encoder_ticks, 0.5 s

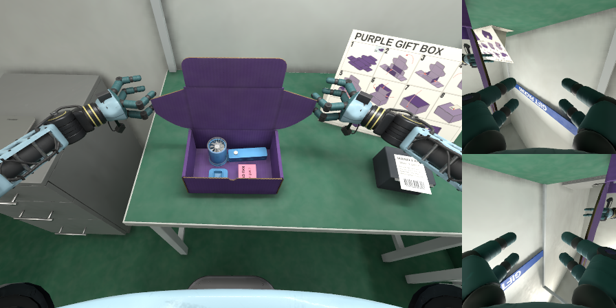R joints 38 58 -58 75 1 40 -29, 611 -247 201, 65 76 -3, -76 65 0, 64, tips 19 -40 124, 19 40 124, -19 40 124, -19 -40 124. L joints 37 55 -54 74 -5 39 -26, 617 235 203, 64 -77 -3, 77 64 0, 64, tips 19 40 124, 19 -40 124, -19 -40 124, -19 40 124. Torso joints 754. Base. Head 0 57. Camera 124 0 640, 54 0 -84, 0 -100 0
2481,2707,1391,2904,2054,2499,1719,64,19,-40,124,19,40,124,-19,40,124,-19,-40,124,2468,2676,1433,2895,1987,2495,1757,64,19,40,124,19,-40,124,-19,-40,124,-19,40,124,754,0,0,2048,2049,2697

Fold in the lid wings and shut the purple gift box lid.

2406,2773,1418,3027,2084,2481,1680,64,19,-40,124,19,40,124,-19,40,124,-19,-40,124,2398,2738,1455,3011,2010,2484,1729,64,19,40,124,19,-40,124,-19,-40,124,-19,39,124,754,0,0,2048,2049,2697
